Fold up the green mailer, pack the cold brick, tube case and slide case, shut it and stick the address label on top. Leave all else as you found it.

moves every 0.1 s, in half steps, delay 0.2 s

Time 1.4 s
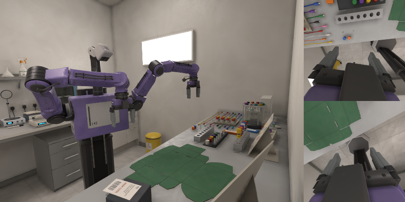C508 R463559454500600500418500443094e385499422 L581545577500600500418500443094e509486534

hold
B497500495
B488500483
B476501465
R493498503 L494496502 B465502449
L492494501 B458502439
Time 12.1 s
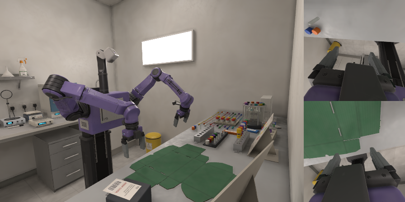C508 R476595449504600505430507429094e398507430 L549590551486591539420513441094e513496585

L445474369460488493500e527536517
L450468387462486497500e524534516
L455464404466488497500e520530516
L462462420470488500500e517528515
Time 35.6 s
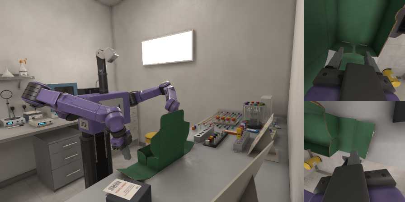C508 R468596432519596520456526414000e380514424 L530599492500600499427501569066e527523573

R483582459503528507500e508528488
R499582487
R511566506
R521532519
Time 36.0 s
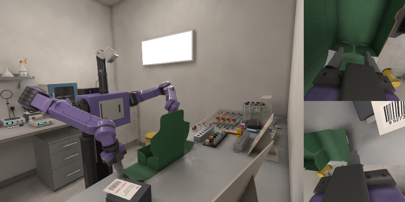C508 R463607421518596519434526429000e378518422 L530599491500600499427501569066e527523573

R530500529
R532470530
R530452531
R534444535 L499520503
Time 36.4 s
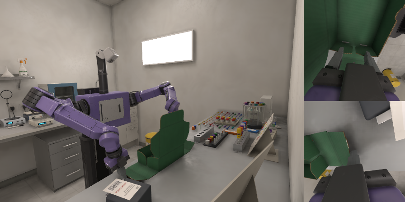C508 R466612424518597518434526430000e383519422 L530599492500600500427501568066e527523573

R541440539
R544436542497500503500e527464519
R545434546494500507516
R548434547489500511500
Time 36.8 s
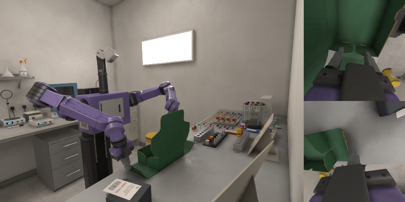C508 R471603429518597518434526430000e385514424 L530599492501600500427501568066e527523573

R549440549485500515534
R551450550481500517500
R551462550481500517514
R554476551481500517500
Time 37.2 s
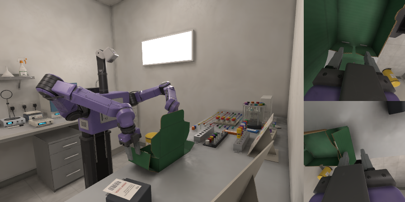C508 R478592437511599512432517428039e393507429 L530599492501600500427501568066e527523573

R551490550483500516513e583482552
R551510548
R547528545494500507511
R543544540
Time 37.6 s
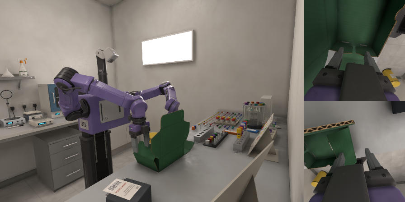C508 R486588445502600501432502427066e407500439 L530599492500600499427501568066e527523573

R539554536497500499500
R533560523489502489500
R527562508478502479491
R523558497470500469500e515480535
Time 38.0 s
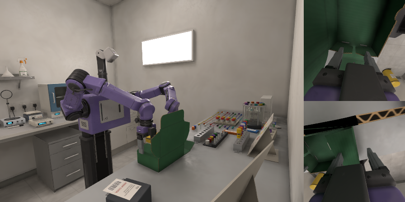C508 R493595452501600499431500427076e417502443 L530599492500600499427501568066e527523573

R519552488466500465480
R513546484465498463500
R511536480464498461486
R507528480464498461500e544456640
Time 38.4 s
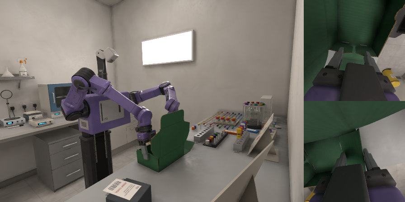C508 R496604452517597483431499428055e421500449 L530599492500600500427501568066e527523573

R502520480468498466490e548470655
R493514479472498479485e537486614
R489510479475500493490e523500560
R490510482483500501490e511506511
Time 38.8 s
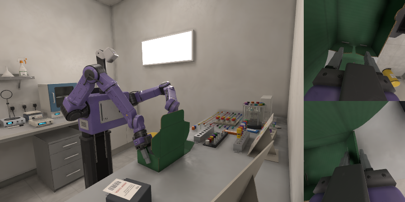C508 R497608448537586465431500427031e427493468 L530599492500600500427501568066e527523573

R494508485488502503491e503508488
hold
R499504492496502502490
R501506491496502502490e502504488
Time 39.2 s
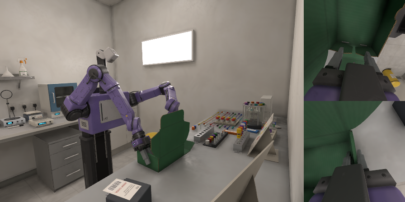C508 R495609447539582458432495427020e429493475 L530599492500600499427501568066e527523573

R501506493496502502494e502506484
R501510493e502510480
R501514493e506514478
R501524493
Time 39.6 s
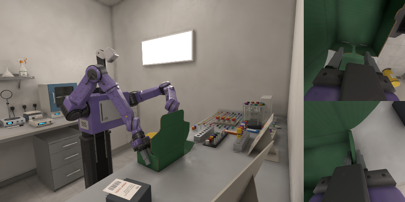C508 R495609447540582459432496427016e429493472 L530599492500600499427501568066e527523573

R502532495
R502540495
R502540495498502501507
R502536495496502502505
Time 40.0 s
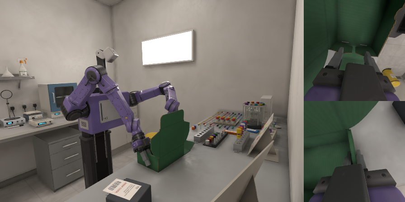C508 R495611447539582458432495427017e429495469 L529599492500600500427500568066e527523573

hold
hold
hold
hold
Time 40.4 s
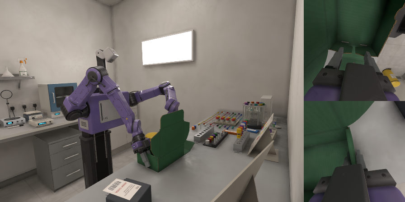C508 R495612447537583459431495428016e430496469 L529599492500600499427501568066e527523573

hold
R505516496 L495516493
R503510497 L492506492501496502485
R503508497 L502476504499486503500e499490513
L518446523498472505460e500480541
L546438552493448509471
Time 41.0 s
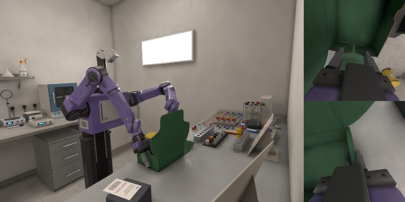C508 R495612447537583459431495428016e430496469 L529599492500600500426500568052e527523573

L564456579491426515475
L576484592491410519500
L575500590492402523500e500512602
L570514579497398523500e499516579
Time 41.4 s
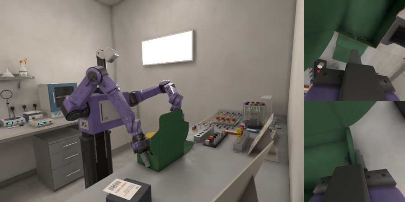C508 R495612447537583459431495428016e430495469 L536590501495600495410498543000e527520582

L564526564501398523500e498518557
L560534555505398522500e497514540
L557540548506398524500e498514531
L554544545506400524500e499516529
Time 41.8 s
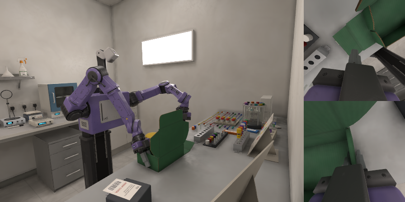C508 R495612447537583459431495428016e430495469 L547593514487598488402486487000e527522597

L550552542505406522500e500516522
L537570530504432516500e505524511
L520586516504460509500e507526497
L504584498e510528487
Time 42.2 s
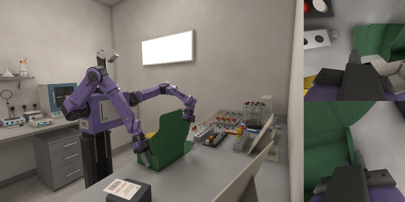C508 R495612447537583459431495428015e430495469 L556600521483597482426475437000e526525602

L491568489
L482534477
L474500470
L471470467
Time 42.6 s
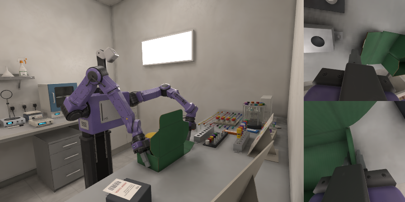C508 R495612447537583459431495428015e430495469 L556613521482597481435474429000e528529600

L472452469
L465444463
L463442459
L462436455503500497500
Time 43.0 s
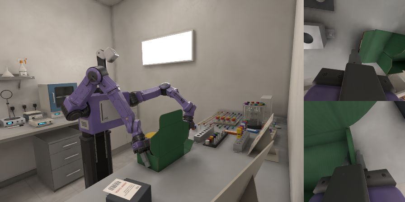C508 R495612447537583459431495427016e430495469 L552608517482597481435474429000e528527598

L458434453507500495515e490462472
L456434451511500489500
R503508497 L455438450515500485527
L454448448519500483500
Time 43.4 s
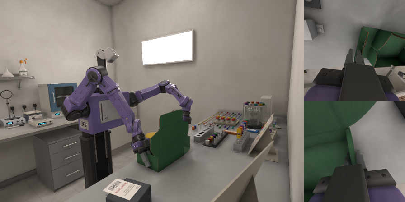C508 R495612447537583459431495427015e430495469 L546597510484597483434477428015e526521595

L453462446521500483515
L453476446519500483500
L453490446517500484512e475468421
L454508448511500489500
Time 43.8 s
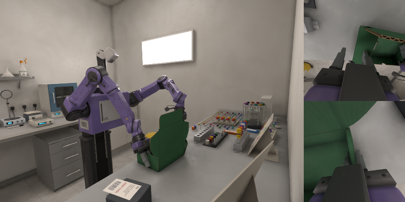C508 R495612447537583459431495428015e430495469 L538589502494600493433491426053e523512585

L457528451506500493511
L462544455
L466554460499500498500
L480560467491500489500
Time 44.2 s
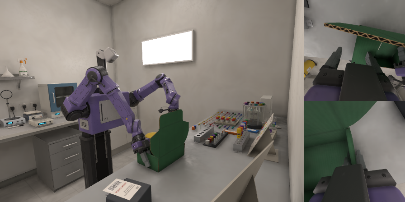C508 R495612447537583459431495428015e430495469 L531590493500600500433500426076e520508573

L491562473480500478492e501506493
L505558481472502469500
L513552484466502465488
L519544488465502463500
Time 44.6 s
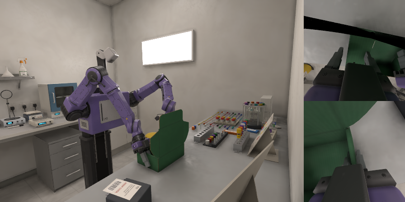C508 R495612447537583459431495428015e430495469 L527600488508600494433501426067e519509567

L520538491465500463485e486476497
L520530496465500463500e485478495
L520522500468502466490e490486496
L520514507478502468490e491490493
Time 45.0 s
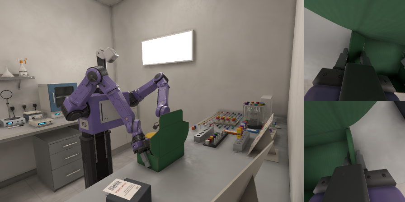C508 R495612447537583459431495428015e430495469 L530606487529592475433501426041e518507568

L519510509491502473485
L519506509
L512506503502500490490
L510506502
